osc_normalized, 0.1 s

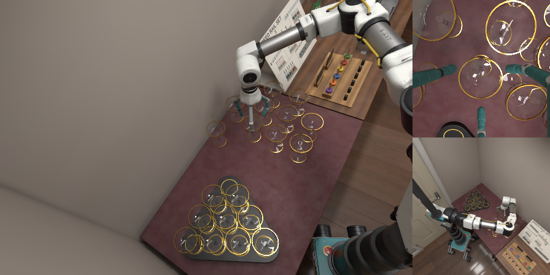R 411 -504 142, 0 0 -100, -85 53 0, 97, tips 0 -55 199, 47 27 199, -47 27 200. Base. Camera 378 147 1069, 21 -51 -83, -98 -7 -20

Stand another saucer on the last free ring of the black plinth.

[0.000, 0.001, -0.043, 0.000, 0.000, 0.000, -0.13, 0.000, 0.000, 0.000, 0.000, 0.000, 0.000, 0.000, 0.000, 0.000, 0.000, 0.000, 0.000]
